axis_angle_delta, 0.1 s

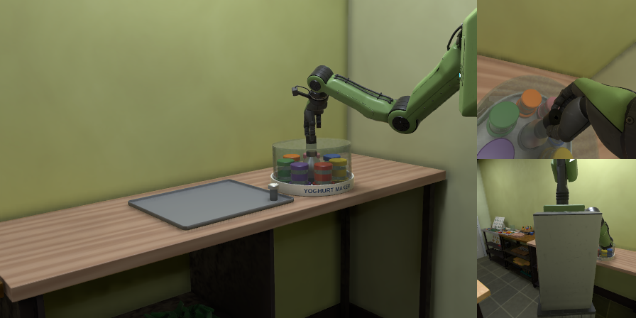R 558 -490 170, -1 4 -100, 32 -95 -4, 28, tips 16 26 124, 23 68 125, 6 69 125, -10 43 56. Base. Camera 235 1378 496, 29 -93 -21, -96 -29 -3

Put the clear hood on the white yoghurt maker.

position: -0.5 0.9 -0.6; rotation: -0.47 -0.12 0.88 5.1; gripper: 1.2; thumb: 0.1 1.9 -0.5; index: -0.1 -1.0 -0.3; middle: -0.1 -1.0 -0.3; ring: 0.0 0.0 0.0
base: 0.0 0.0 0.0
